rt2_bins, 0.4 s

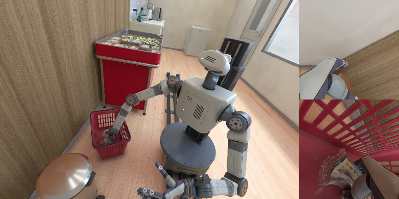R 429 -553 43, -40 -17 -90, 60 -79 -12, 42, tips 17 13 124, 20 68 125, 4 72 127, -12 84 121, -28 90 109. L 579 123 577, 30 -94 14, -95 -29 10, 96, tips 15 12 123, 21 -106 124, 4 -106 125, -13 -107 122, -28 -104 102. Base. Camera 813 284 1124, -60 -59 -55, -75 64 13

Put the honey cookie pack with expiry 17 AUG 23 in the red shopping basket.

0 127 128 120 128 128 126 183 128 128 128 128 128 128 128 128 128 128 128 128 128 128 128 128 128 128 128 128 128 0 128 128 128 128 128 128 128 128 128 128 128 128 128 128 128 128 128 128
